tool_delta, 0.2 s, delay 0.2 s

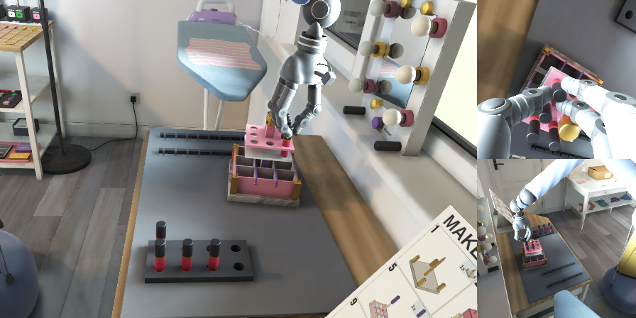R 163 376 831, -7 100 -6, -89 -9 -45, 6, tips 0 -16 176, 15 16 178, -15 10 178. Base. Camera 1337, 5 50 87, 99 -11 0

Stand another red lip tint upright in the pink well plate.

R500500500500500500505t500497500i500503500m500503500
